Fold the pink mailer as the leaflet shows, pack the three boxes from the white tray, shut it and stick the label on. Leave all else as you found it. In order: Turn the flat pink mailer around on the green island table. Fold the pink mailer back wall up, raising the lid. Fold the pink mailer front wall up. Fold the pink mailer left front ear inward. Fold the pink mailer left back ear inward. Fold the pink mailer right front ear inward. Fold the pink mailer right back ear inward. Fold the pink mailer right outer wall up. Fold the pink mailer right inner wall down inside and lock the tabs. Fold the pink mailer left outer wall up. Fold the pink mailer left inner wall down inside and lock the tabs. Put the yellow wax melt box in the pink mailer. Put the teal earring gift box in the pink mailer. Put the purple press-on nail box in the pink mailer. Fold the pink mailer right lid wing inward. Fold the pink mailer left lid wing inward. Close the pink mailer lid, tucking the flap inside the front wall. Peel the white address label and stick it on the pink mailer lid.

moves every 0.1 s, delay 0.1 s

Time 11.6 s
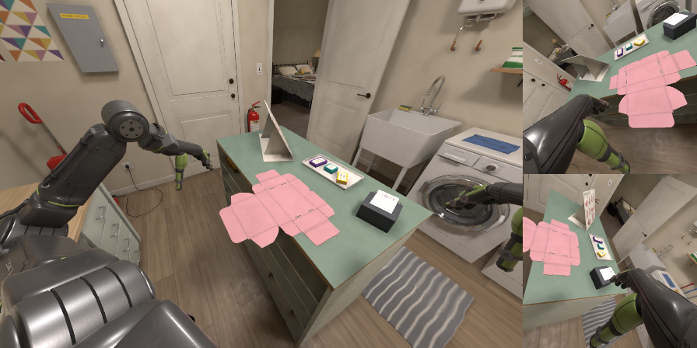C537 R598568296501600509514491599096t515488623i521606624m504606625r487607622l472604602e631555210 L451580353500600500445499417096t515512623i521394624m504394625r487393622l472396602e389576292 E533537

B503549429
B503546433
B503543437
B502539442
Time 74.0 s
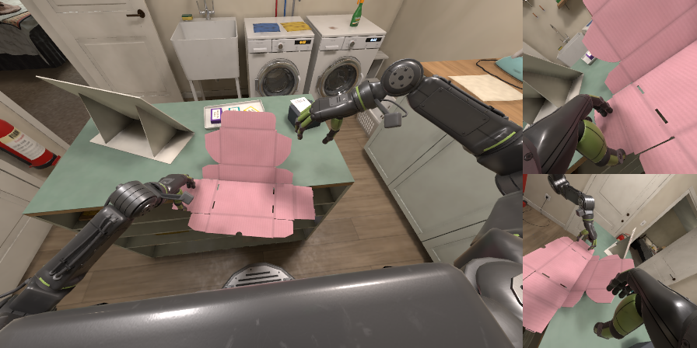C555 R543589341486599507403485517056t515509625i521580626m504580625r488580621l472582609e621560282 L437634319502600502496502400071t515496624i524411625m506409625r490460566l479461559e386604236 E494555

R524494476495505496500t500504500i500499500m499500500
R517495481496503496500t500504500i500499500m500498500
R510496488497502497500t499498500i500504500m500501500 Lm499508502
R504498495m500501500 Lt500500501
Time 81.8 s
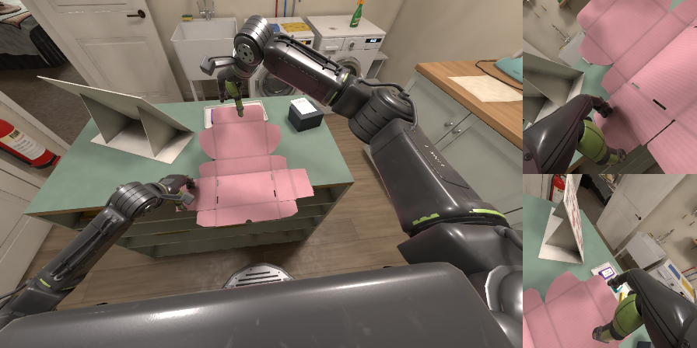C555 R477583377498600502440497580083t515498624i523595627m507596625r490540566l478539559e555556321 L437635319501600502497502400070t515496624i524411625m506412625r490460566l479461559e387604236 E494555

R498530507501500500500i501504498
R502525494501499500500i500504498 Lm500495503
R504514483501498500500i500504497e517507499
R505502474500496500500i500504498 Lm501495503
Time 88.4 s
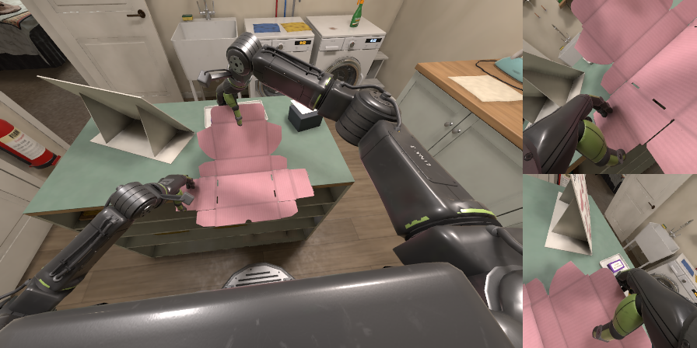C555 R477592371506600493438509578081t515499624i521595625m504595625r488595622l472595607e556556321 L437634319501600502497502400071t515496624i524411625m506411625r490460566l479461559e387604236 E494555

R505482466500494500500
R506483465500494501500
R507486464500494501500e520495498
R507489463500493501500 Lm500487503
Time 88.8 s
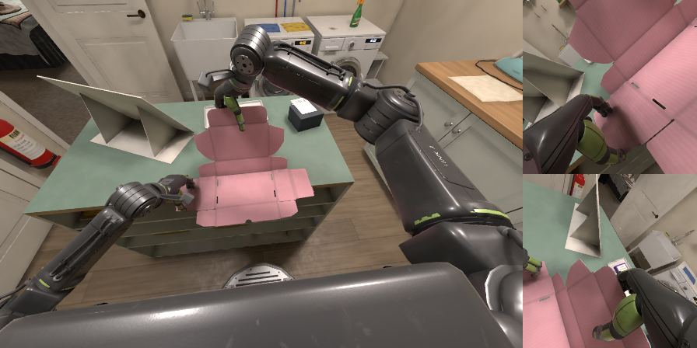C555 R480584355505600495431507572081t515499624i521595625m504595625r488595622l472595607e565554320 L437634319501600502497502400070t515496625i524411625m506411625r490460566l479461559e387604237 E494555

R506492463500493501500
R506496464500494500500
R507499465499494499500
R506500470498495499500
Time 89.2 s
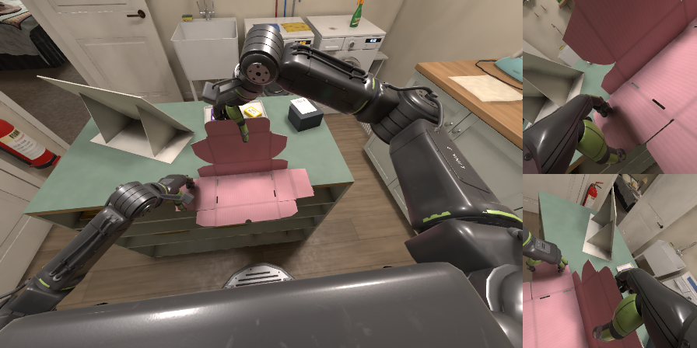C555 R483581338505600497425506566081t515499624i521595625m504595625r488595622l472595607e571554319 L437634319501600502497502400070t515496625i524411625m506411625r490460566l479461559e387604237 E494555

R504500479498496499500
R502500489499497499500i500499500 Lm501487502
R501501496
Lt500501499
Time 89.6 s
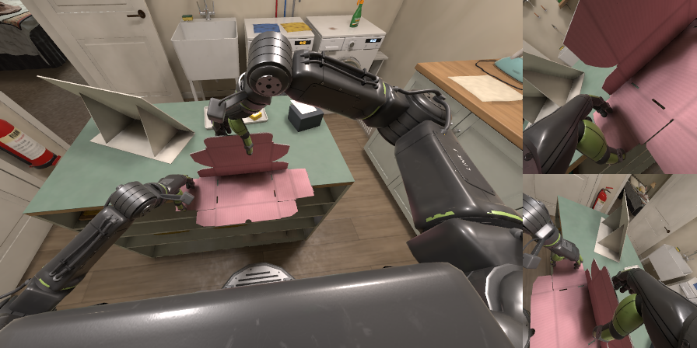C555 R484581330506600496421507561081t515499624i521595625m504595625r488595622l472595607e573555319 L437634319501600502497502400070t515495625i524411625m506410625r490460566l479461559e387604237 E494555

Ri501498501
hold
hold
hold
R500501504
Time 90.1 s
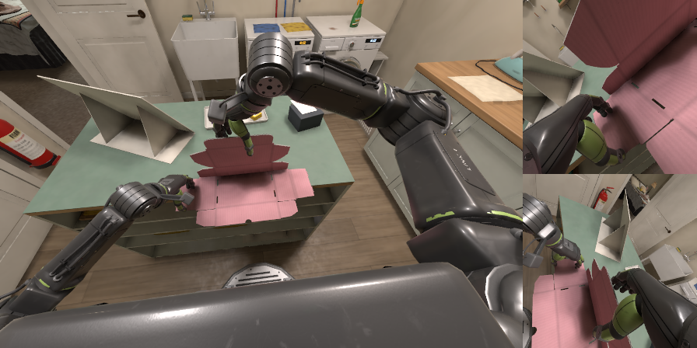C555 R484581329506600496421507561080t515499624i522594626m504595625r488595622l472595607e573555319 L437634319501600502497502400070t515496624i524411625m506410625r490460566l479461559e387604237 E494555

R500502504
Ri499499500 Lt500501501
R500501503 Lm501488503
Ri499500499
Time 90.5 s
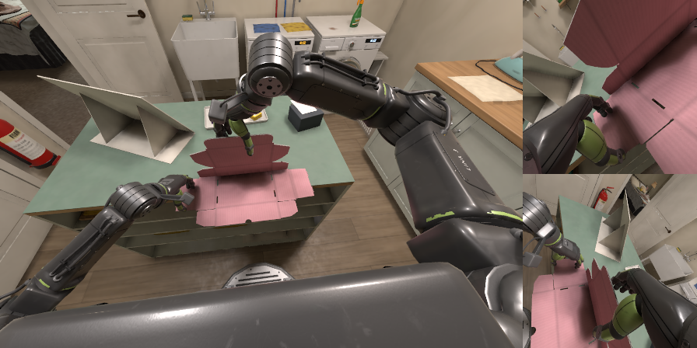C555 R485581330506600496421507561080t515499624i521593626m504595625r488595622l472595607e573555319 L437634319501600502497502400070t515495624i524411625m506410625r490460566l479461559e387604237 E494555

hold
R500501499
R501502494499499499500
R503504486499497499500
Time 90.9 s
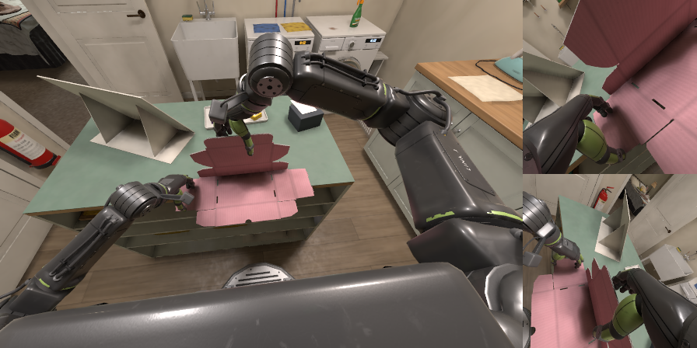C555 R485582329506600496421508561080t515499624i520594625m504595625r488595622l472595607e573555319 L437634319501600502497502400070t515496625i524411625m506410625r490460566l479461559e387604237 E494555

R505506477499495498500i501499500e505499499
R506509471498494498500 Le500499501
R507512469498494498500i501499501
R507516469498494498500 Lt501502499
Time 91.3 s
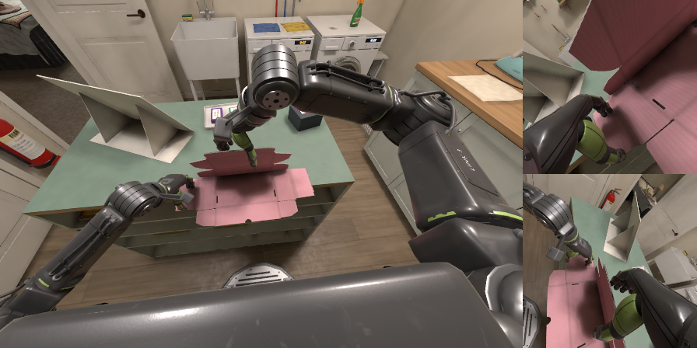C555 R487585318509599494417511555080t515499624i521594625m504595625r488595622l472595607e575556318 L437634319501600502497502400070t515495625i524411625m506410625r490460566l479461559e386604237 E494555

R507521470498493497500 Lm502488502
R506523472498493497500
R505526474498494497500
R505527477498494498500i500498500 Lt500501500m501488503
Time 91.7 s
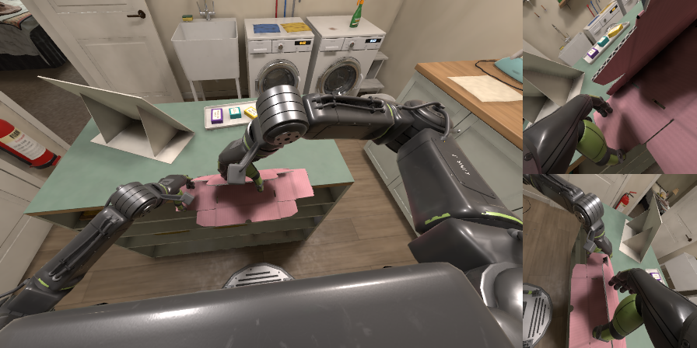C555 R491596303514599493412516546081t515499624i521595626m504595625r488595622l472595607e576561317 L436635319501600502497502400071t515496624i524411625m507410625r490460566l479461559e386604237 E494555

R505529479498493498500
R505530481499493497500
R504529485499494498500
R503526489499496498500
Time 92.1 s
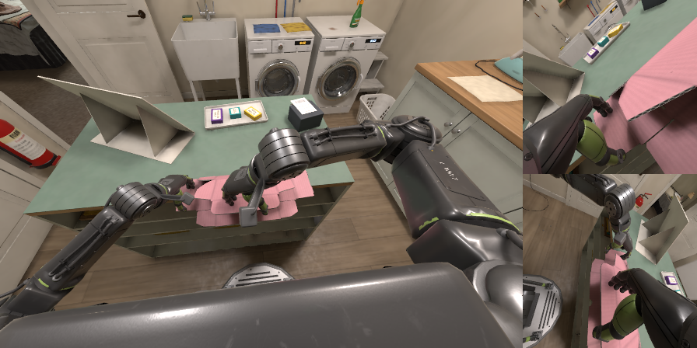C555 R493608294518598493409519537080t515499624i521594625m504595625r488595622l472595607e576569316 L436635319501600502497502400071t515496624i524411625m507410625r490460566l479461559e386604237 E494555

R502523492499497498500 Lt500500501
R501518494499498499500
R501512497i500499500
R501507500500499500500
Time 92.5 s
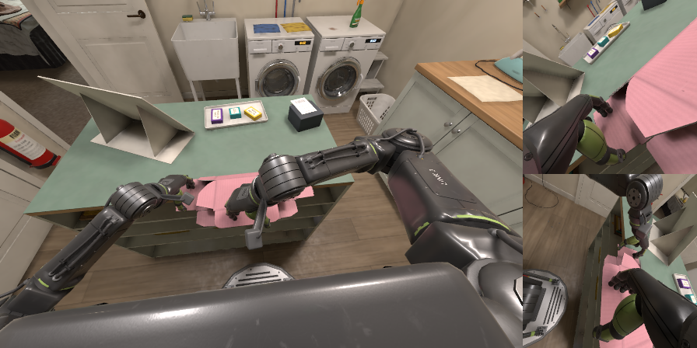C555 R494616290519598493408520534080t515499624i521594625m504595625r488595622l472595607e577574314 L436634319501600502497502400070t515496625i524411625m507410625r490460566l479461559e386604237 E494555

R500504501
Ri500501500
Rm500499500
Lt499501499
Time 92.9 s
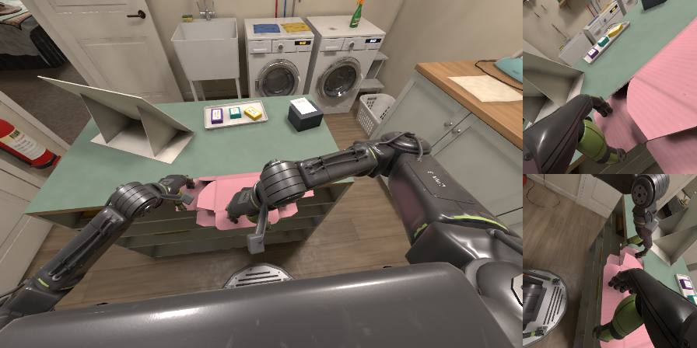C555 R494617290519598494408520533080t515499624i521594625m504595625r488595622l472595607e577575314 L436634319501600502497502400070t515496625i524411625m507410625r490460566l479461559e386604237 E494555

R499497504
R498490506499501500500 Lm500488502
R496481510500503500500
R494470515500505501500
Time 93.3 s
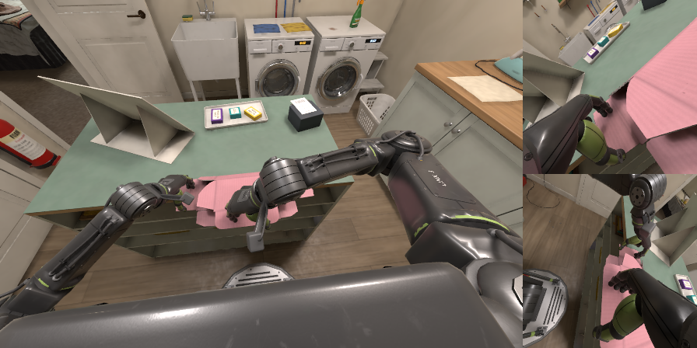C555 R493614291519598493408520534080t515499624i521594625m504594625r488595622l472595607e576572315 L436634319501600502497502400071t515496624i524411625m506410625r490460566l479461559e386604237 E494555

R493463520500506502500 Lm501489503
R493460525500507502500i500501500
R492462530501508502500
R491465534501508503500
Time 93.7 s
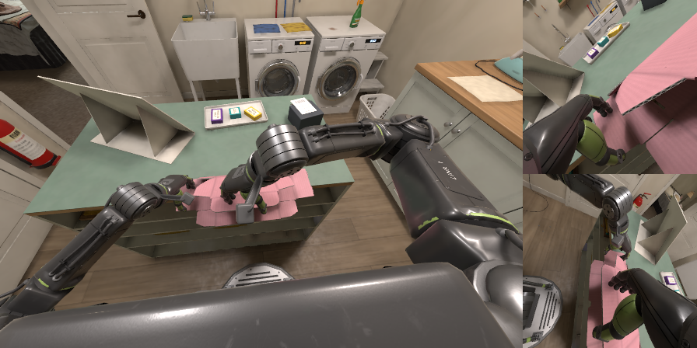C555 R490597300515599492411517543080t515499624i521594625m504594625r488595622l472595607e574562318 L437635319501600502497502400071t515496624i524411625m506410625r490460566l479461559e386604237 E494555

R492469538501508503500 Lt500500501
R492473542502508503500e499484502
R491478545502508503500e498485502
R490483546502508503500
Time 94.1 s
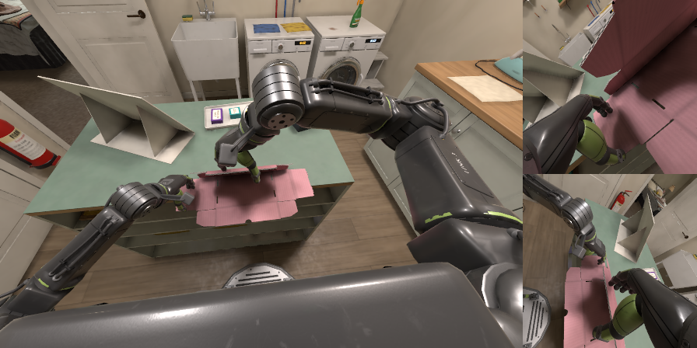C555 R486583319509599493417511555080t515499624i521595625m504594625r488595622l472595607e574555319 L436634319501600502497502400071t515496625i524411625m506410625r490460566l479461559e386604237 E494555

R490488548502508502500 Lt501500500
R490491549502508502500
R490497548501508502500
R491501546501508501500
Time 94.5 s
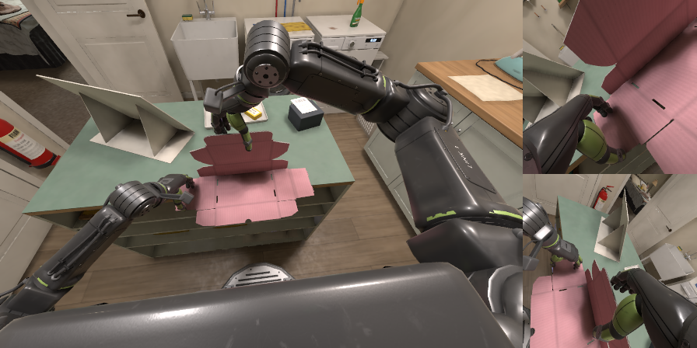C555 R482578339505600494425508565080t515499624i521595625m504594625r488595622l472595607e569552320 L437634319501600502497502400071t515496625i524411625m506411625r490460566l479461559e386604237 E494555

R492504544501507500500
R493504541500506500500 Lt500499499
R494501537500505500500
R496495532501504500500
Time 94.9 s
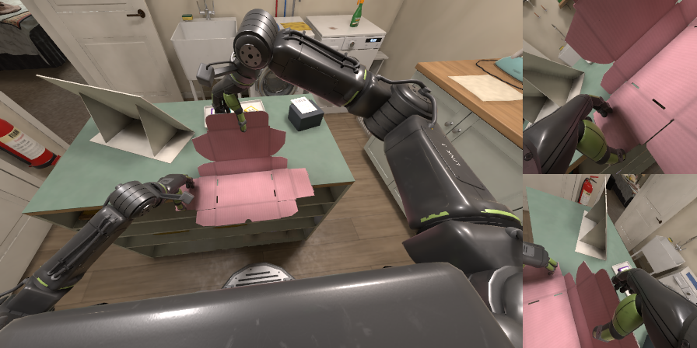C555 R480579354505600494430508571080t515499624i521595625m504594625r488595622l472595607e563552321 L437634319501600502497502400070t515496624i524411625m506411625r490460566l479461559e386604237 E494555

R501486523501503501500e495487500
R508476508503501502500e508485499
R517474494504498503500
R526480481504494504500
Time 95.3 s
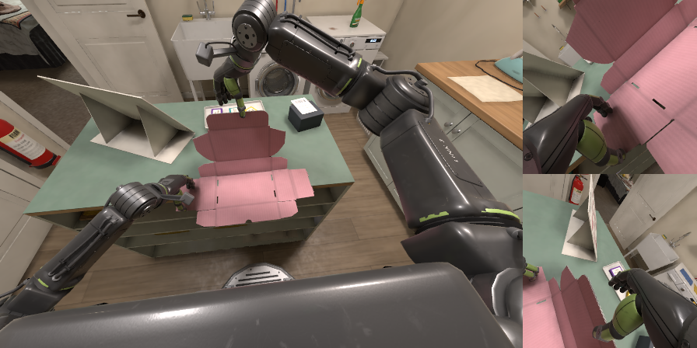C555 R483571360502600497432503573080t515499624i521595625m504594625r488595622l472595607e565548320 L437634319501600503497503400070t515496624i524411625m506411625r490460566l479461559e386604237 E494555

R532488474503490504500 Lt500500501
R534499472501487502500
R531506476500487501500
R522507483500490501500
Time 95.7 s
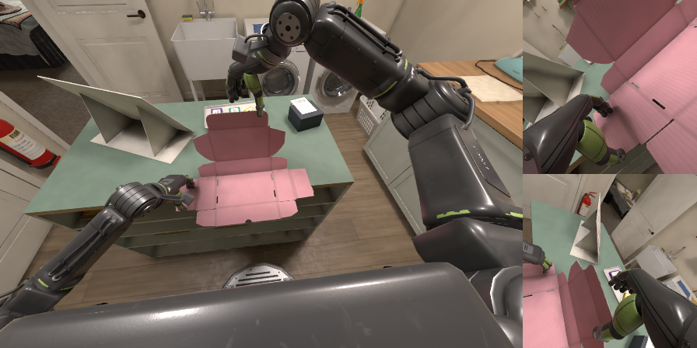C555 R496569348498600501420498560080t515499624i521595625m504594625r488595622l472595607e582552316 L436634319501600502497502400070t515495625i524411625m506411625r490460566l479461559e386604237 E494555

R513505490500494501500
hold
R500501501
hold
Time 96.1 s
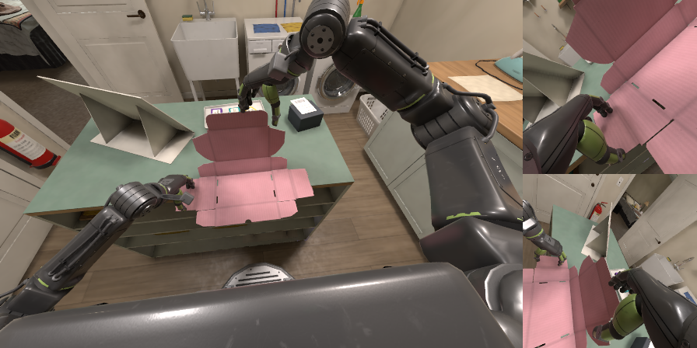C555 R500570345497600502417496556080t515499624i521595625m504594625r488595622l472595607e587554314 L436634319501600502497502400070t515495625i524411625m506411625r490460566l479461559e386604237 E494555

hold
L499513498
L499509497
L498503497495501499500
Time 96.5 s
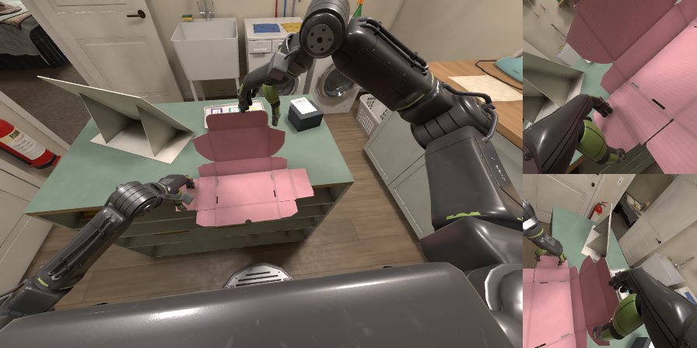C555 R500570345497600501417497556080t515499624i521595625m504594625r488595622l472595607e587554313 L436634318501600501497501400071t515495625i524411625m506409626r490460566l479461559e386604237 E494555

R499500501 L495496497497503499500m501489501
L490489496502506499500m501491500
R500499499500499500500 L486483493506508499500m500502499
L484481490509509499500m499509499
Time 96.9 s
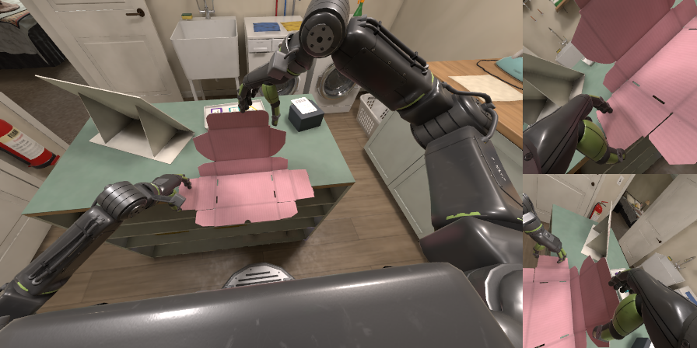C555 R500570344497600501417497555080t515499624i521595625m504594625r488595622l472595607e588554312 L432629315502600506488506401075t515496625i524411625m507401627r490460566l479461559e381597231 E494555

L484482489510510499500m499510499
L488487492508508500500m499507499
L493492496506505500500
L498496498503503500500
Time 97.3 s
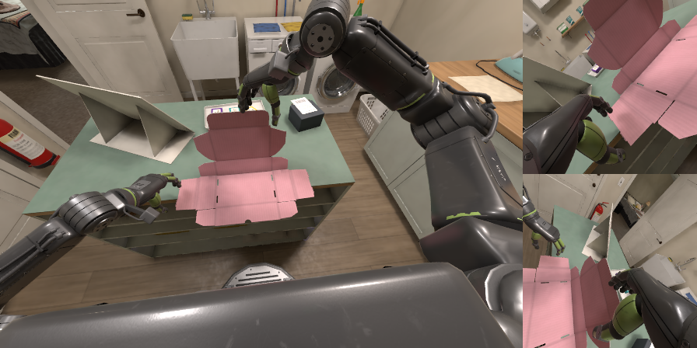C555 R500570345497600501417497555080t515499624i521595625m504594625r488595622l472595607e588554313 L427624314504599516478517404071t515496625i524411625m506410626r490460566l479461559e373583222 E494555

L500498499
hold
hold
B499500500
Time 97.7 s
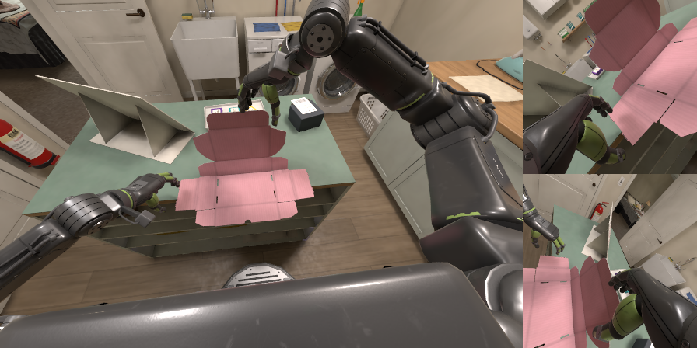C555 R500570344497600501417497555080t515499624i521595625m504594625r488595622l472595607e588554313 L427624313504598517477517404070t515496625i524411625m506410626r490460566l479461559e372581221 E494555

B490501501
B476502502
B466503503
B465503502
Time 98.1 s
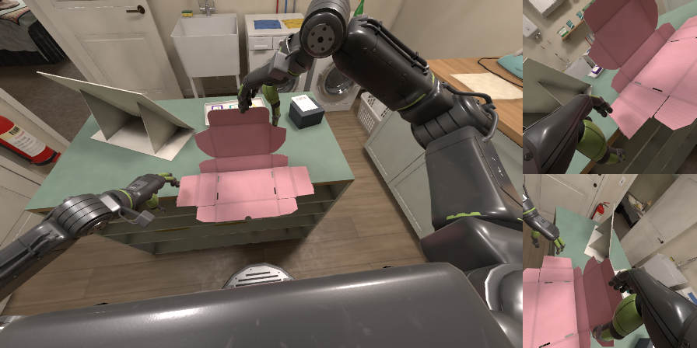C555 R500570343497600501417497555080t515499624i521595625m504594625r488595622l472595607e588553313 L427624312504598517477517404070t515496625i524411625m506410626r490460566l479461559e372581222 E494555

B475502502
hold
hold
hold
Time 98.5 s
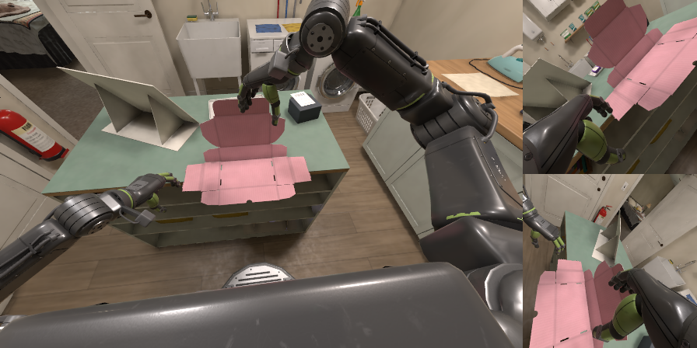C555 R500570346497600501417497555080t515499624i521595625m504594625r488595622l472595607e587554313 L427624314504598517477517404070t515496625i524411625m506410626r490460566l479461559e373582222 E494555

hold
hold
hold
hold
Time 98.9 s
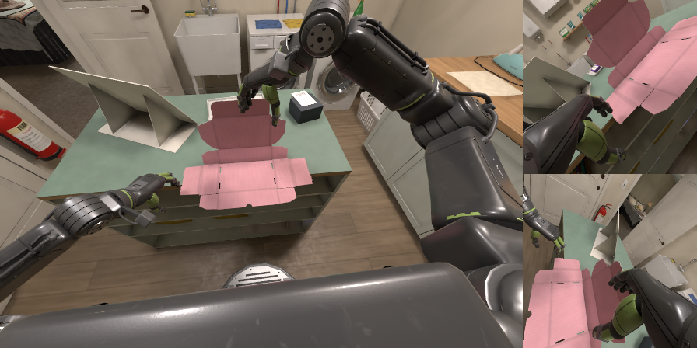C555 R500570344497600501417497555080t515499624i521595625m504594625r488595622l472595607e588554312 L427624313504598517477517404070t515496625i524411625m506410626r490460566l479461559e372581221 E494555

hold
hold
hold
hold
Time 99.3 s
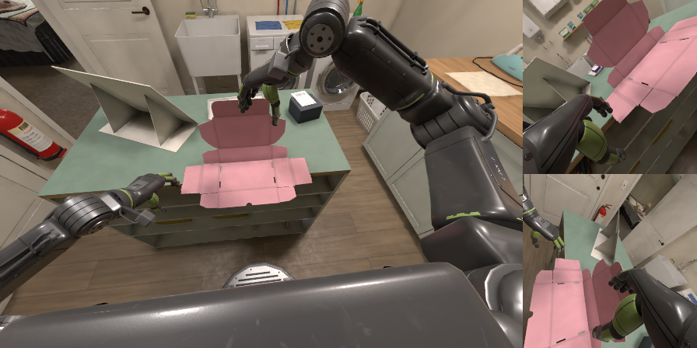C555 R500570345497600501417497555080t515499624i521595625m504594625r488595622l472595607e588554312 L427624313504599517477517404070t515496625i524411625m506410626r490460566l479461559e372582221 E494555

Rt500498500i500502500m500502500r500496500
Rt500494500i501507500m501505500r499478494l501486504
Rt500491499i502508499m502509500r501450472l505459497
Rt500491499i502508499m502510500r502452454l507444472
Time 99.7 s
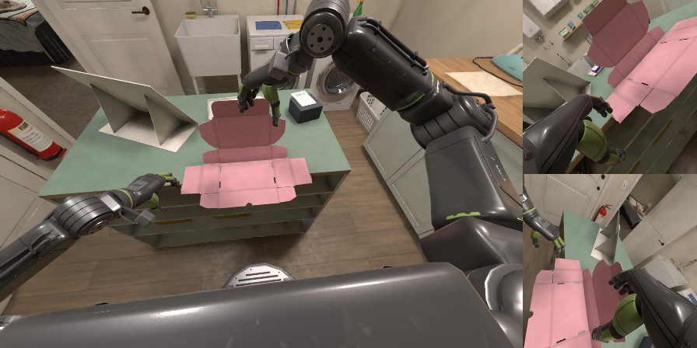C555 R500570344497600501417497555091t515494624i522601625m505599625r487569615l474579611e588554313 L427624313504598517477517404070t515496625i524411625m506410626r490460566l479461559e372581221 E494555

Ri502505499r503471452l505460452
Rr501492474l502484459 L501499499
Rl499501479
Rr500500498l500501493
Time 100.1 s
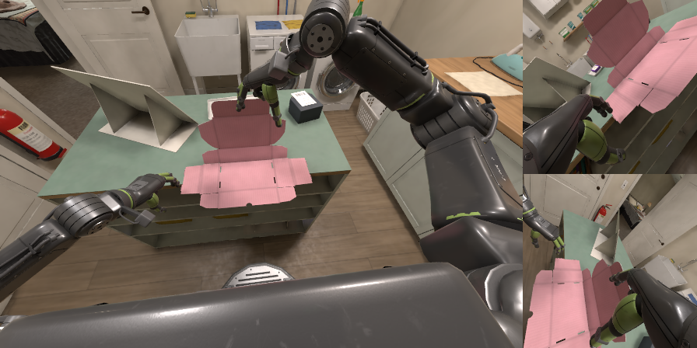C555 R500570344497600501417497555096t515488623i524606624m506606625r490540570l478539562e588554313 L427624313504598517477517404070t515496625i524411625m506410626r490460566l479461559e372581221 E494555

R501501499500499500500t500513501i500491501m500491500r500500496 L503499497501500500500
R500509499500497500500t500516501i500488501m500488500l501500498 L508501494503501499500
R498520500500494499500t500514501i500487501m500488500 L515505491507502498500
R495533501500490499500t500512500i500489500m500488500 L522511488511502497500
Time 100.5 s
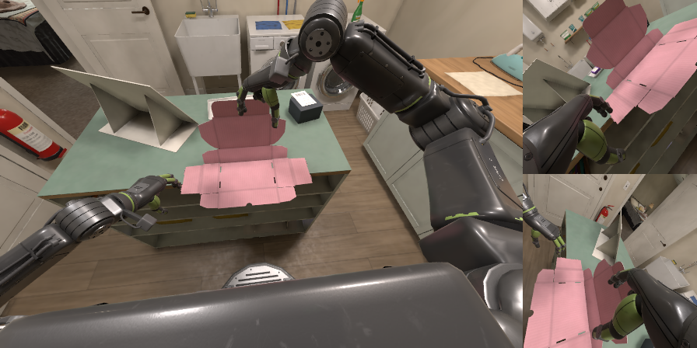C555 R499575345498600501414498551077t515503624i524594625m506595625r490540567l479539560e588556312 L430625311506597522476523406070t515496625i524411625m506410626r490460566l479461559e374584218 E494555

R493542502500486499500t500512500i500488500m500488500 L528516485514502496500
R493548502500484499500t500506500i500489500m500488500 L533518481515503496500
R493550502500485499500t500505500i500496500m500495500 L537515478516503496500
R494550502500486499500t500499500 L539510475517503495500
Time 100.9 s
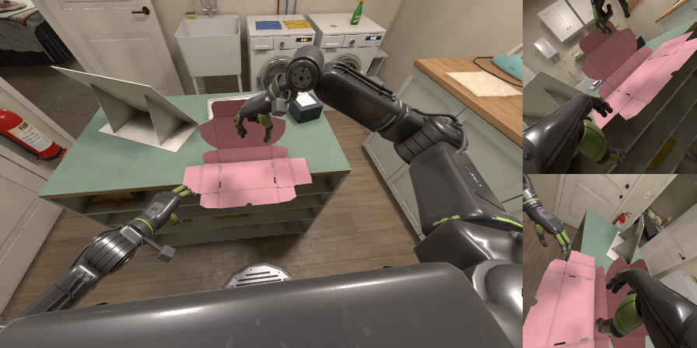C555 R496595346500600500405500531055t515512625i524582626m506582625r490540567l479539560e585567312 L444632305513590542475544414070t515496625i524411625m506410626r490460566l479461559e389599200 E494555

R495548501500488499500t500506500i500498500m500498500r500500499l500500499 L540506473516503495500
R496546501500491499500t500501500i500498500l500500499e494520496 L540505474516503496500
R498545500500495499500t500507499i500496499m500496499e496516496 L539509479516503496500
R500543500t500499500i500498500m500499500l500500501 L538517486516503495500
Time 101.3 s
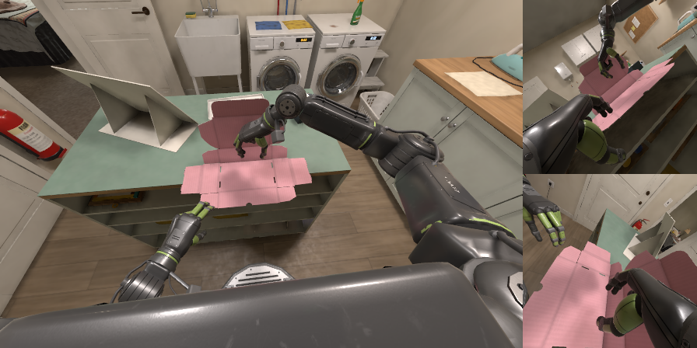C555 R494616347502600499402502518050t515515624i524580625m506580625r490540566l479539559e582576311 L461635295521576562476565428070t515496625i524411625m506410626r490460566l479461559e414604180 E494555

R500540500t500499500i500499500 L539524492515502495500
R500535500 L539529499515501495500
R500528499 L537531506514501495500
R500521499 L532529513511501495500
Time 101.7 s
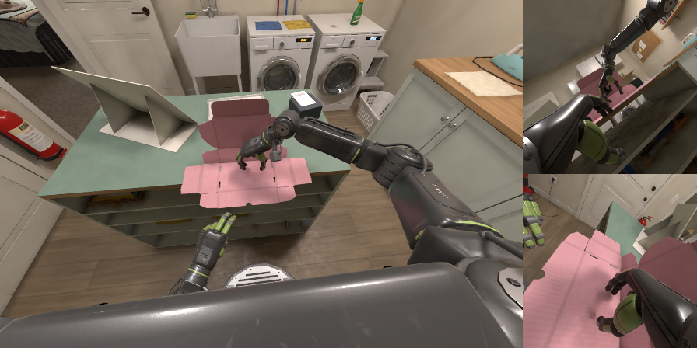C555 R494632347502600499402502518050t515515624i524579625m506580625r490540566l478539560e581583308 L478647295527558577480581445070t515496625i524411625m506410626r490460566l479461559e439611179 E494555

R500515500 L525524518509501496500
R500510500 L516518522507500497500
R501511500500500499500i500502500 L509513523504500498500
R501512500 L504509519502500499500
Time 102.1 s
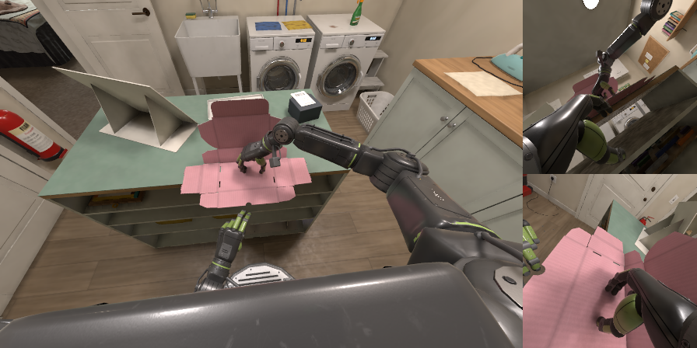C555 R493634348500600500402500517049t515514624i524577625m506578625r490540566l478539560e580585308 L486655305530548583484588455070t515496625i524411625m506410626r490460566l479461559e448620192 E494555

Ri500503500 L502505512
Ri499504501m500502501 L500502506500500500500
Rm500503501
Ri499505501
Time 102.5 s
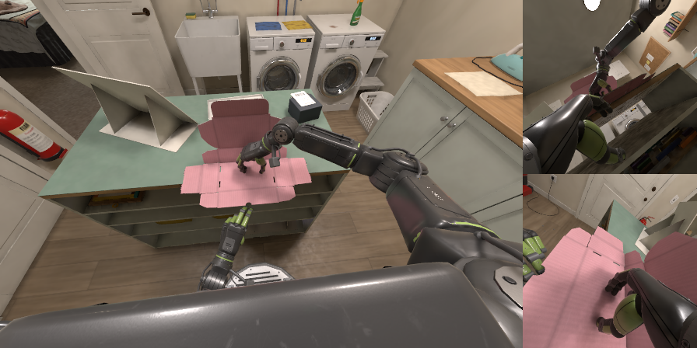C555 R493634348501600500401501517049t515513624i524577625m506578625r490540566l478539560e580585308 L487656308530547583484588456070t515496625i524411625m506410626r490460566l479461559e449621195 E494555

Rt500502500
Ri499506501m501503501
Rm501504501
Ri499506501 L499501502
Ri499507501 L498502503
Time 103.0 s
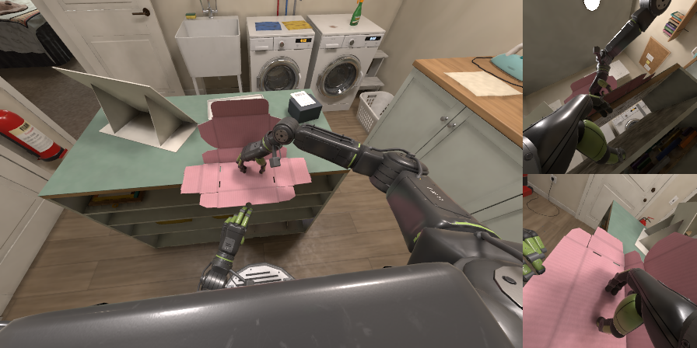C555 R493634348500600500401500517049t515514624i524577625m507579625r490540566l478539560e580585308 L487656308530547583484588456070t515496625i524411625m506410626r490460566l479461559e449621195 E494555

hold
hold
R501512500t500501501i499508500m500503501
hold
R501513500 L499499501
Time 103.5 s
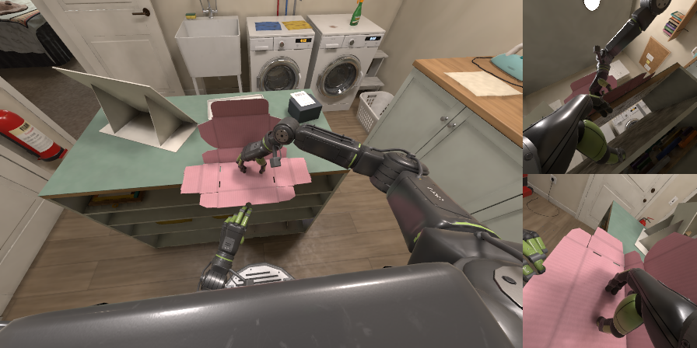C555 R493634348500600500401500517051t515514624i523581625m507580625r490540566l478539560e580585308 L486656308530547583484588456070t515496625i524411625m506410626r490460566l479461559e449621195 E494555

R501514500i500505500 L499497501
Rt500502500i501503500 L500493501
L500487501
Ri501502500m499503501 L499483501
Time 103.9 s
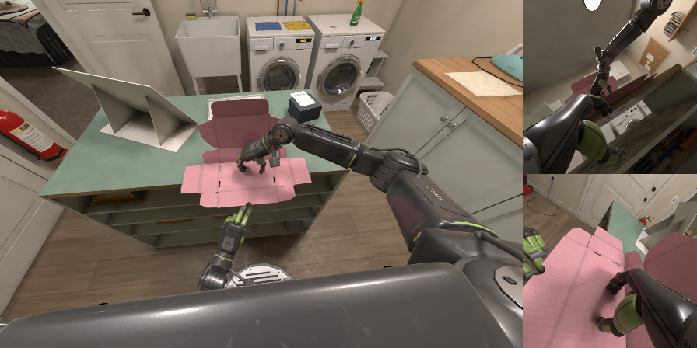C555 R493634348501600501402501517052t515514625i523582625m507579625r490540566l478539560e580585308 L486653308530547583484588456070t515496625i524411625m506411626r490460566l479461559e448621194 E494555

L499479502498500500500
Rm499501501 L499475503496500501500m500498499
Rt500506499i500498500m500498500l501500499 L498472507492500503500
Rt500510499i500496500m500495499r500500497l501500497 L498471511489500504500m500494499
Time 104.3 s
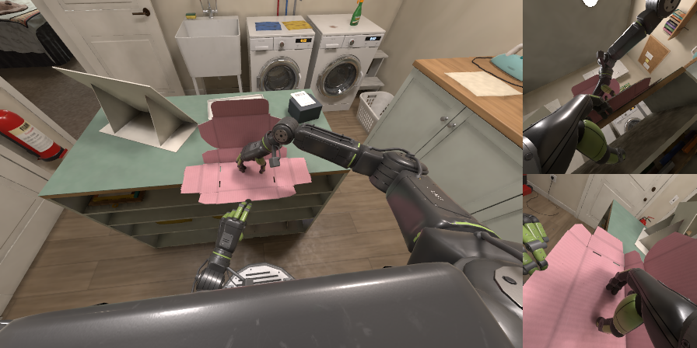C555 R493634348501600501402500517052t515513624i523582625m506579625r490540566l479539559e580585308 L486642309528556578481583448067t515496625i524411625m506416625r490460566l479461559e444619191 E494555

L498473515487500504500m500492500
Rr500500497 L497477518486500505500m501491500
R502514499i500496500m500499500r500500497l501500497 L496482520485500505500m501491500
Rt500508499m500501500 L496486521484500506500m501491500
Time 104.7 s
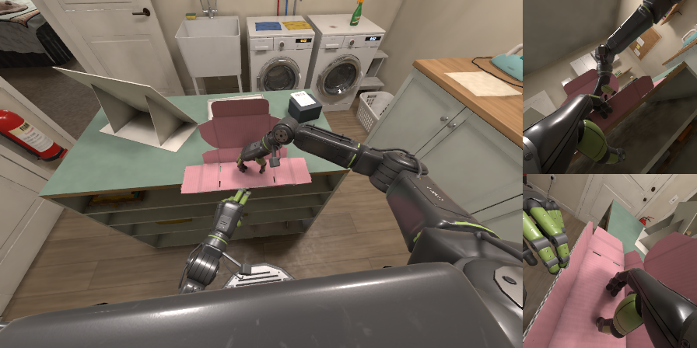C555 R493634348501600501402500518050t515513624i523581625m506575624r490540562l479539556e580585308 L485634315523573564475569431069t515496625i524411625m507413625r490460566l479461559e432623200 E494555

Rt500507500i500497501m500502501r500500497 L497491521484500506500m500491500
Rt500506500r500501498l500501499 L497496521484500506500m499491500
Rt500505500i500498500m500502500r500502499 L497500520485500505500
Ri500499500r500502501l500501500 L498502518486500505500
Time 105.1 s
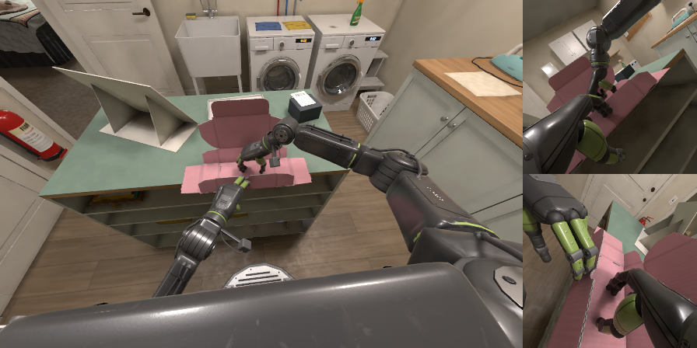C555 R493634348500600501402500518051t515513624i523581625m506577625r490540560l479540554e580585308 L484632321518585549471552420069t515496625i524411625m507412624r490460566l479461559e426627219 E494555

Rt500504500m500501500r500501502l500500501 L498503514489500504500m499491501
Rt500505500l500500502 L498503510493500503500e499501522
Rt500507500i500497500m500499500l500500501 Lm499491501
Rt500508500r500500499l500500499 L498504505498500501500
